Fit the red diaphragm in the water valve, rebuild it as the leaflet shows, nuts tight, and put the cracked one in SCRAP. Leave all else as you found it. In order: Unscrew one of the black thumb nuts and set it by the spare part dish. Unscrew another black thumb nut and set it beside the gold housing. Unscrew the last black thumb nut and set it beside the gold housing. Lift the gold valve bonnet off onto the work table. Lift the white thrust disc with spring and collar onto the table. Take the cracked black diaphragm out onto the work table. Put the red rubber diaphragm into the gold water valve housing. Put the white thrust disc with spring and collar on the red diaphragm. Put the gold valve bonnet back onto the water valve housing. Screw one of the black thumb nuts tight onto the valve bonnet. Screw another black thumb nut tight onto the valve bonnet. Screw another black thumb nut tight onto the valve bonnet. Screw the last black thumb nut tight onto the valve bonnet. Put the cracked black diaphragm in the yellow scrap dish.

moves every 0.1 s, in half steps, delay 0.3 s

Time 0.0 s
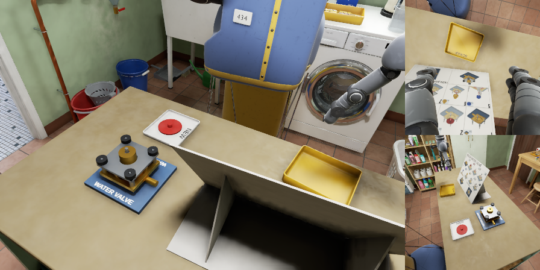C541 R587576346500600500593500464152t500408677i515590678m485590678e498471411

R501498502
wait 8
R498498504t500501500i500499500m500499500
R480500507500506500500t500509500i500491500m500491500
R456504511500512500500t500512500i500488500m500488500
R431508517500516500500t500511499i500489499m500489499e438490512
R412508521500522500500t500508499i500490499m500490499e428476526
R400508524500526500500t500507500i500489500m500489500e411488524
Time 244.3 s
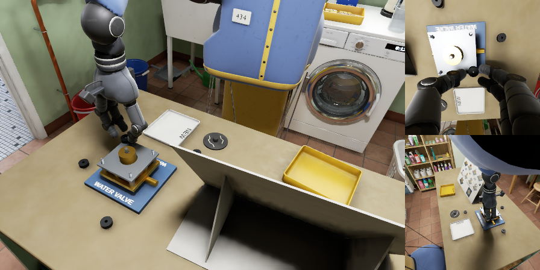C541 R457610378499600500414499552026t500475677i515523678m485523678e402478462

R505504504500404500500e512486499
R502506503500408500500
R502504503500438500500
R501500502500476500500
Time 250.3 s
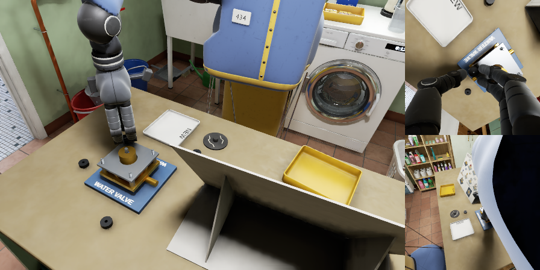C541 R456610379501600500538500408023t500476676i515523678m485522678e392494462

R503496500500404500500e510486497
R503498500500406500500
R502496499500410500500
R502498499500412500500
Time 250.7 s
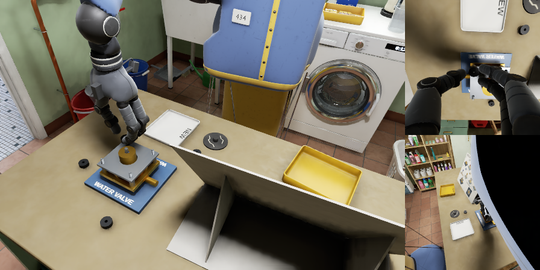C541 R455610379501600501590500456026t500475677i515523678m485523678e393491462

R502496499500410500500
R503496498500408500500
R504496499499404498500
R504498499499404498500e508488501
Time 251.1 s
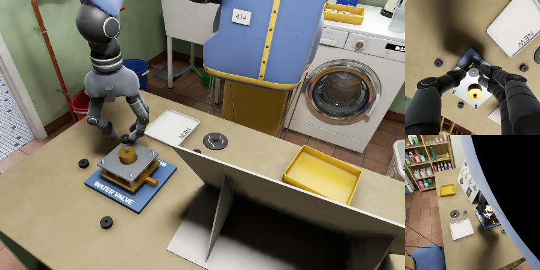C541 R455610378500600501597500523026t500475677i515523678m485523678e395489462

R504498499498406501500
R506496501498406501500
R506496501500406500500e510484500
R504498502500404500500
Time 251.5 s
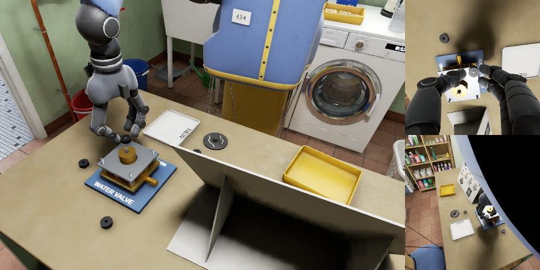C541 R455610378500600501558499581026t500475677i515523678m485523678e397486462

R506498501500402500500e510484500
R506498501500402500500
R504496502500400500500e511482502
R505496504499400498500
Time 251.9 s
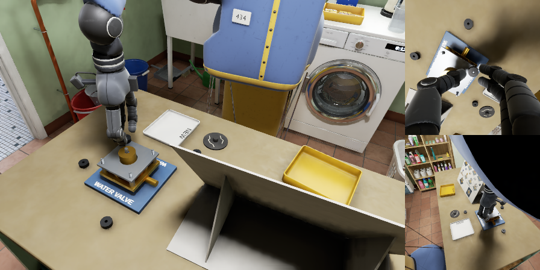C541 R456610378499600500490500600026t500475677i515523678m485523678e399482461

R505496504500402500500e508486504
R504496502500404500500e512484504
R502496503500406500500
R502498503500406500500e510486503
